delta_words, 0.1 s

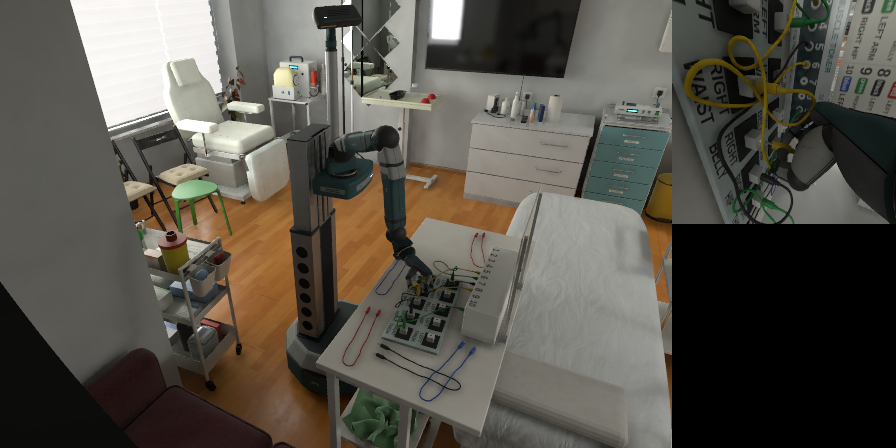R 271 996 1236, -22 65 -73, 97 4 -26, 0, tips 18 36 106, 19 57 108, 7 45 62. Base. Camera 1915, -1 49 87, 100 3 0

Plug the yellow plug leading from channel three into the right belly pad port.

R right 1 down 4 near 3 tipaway 0 close 1t501505498i501494497m500500500 B500500500
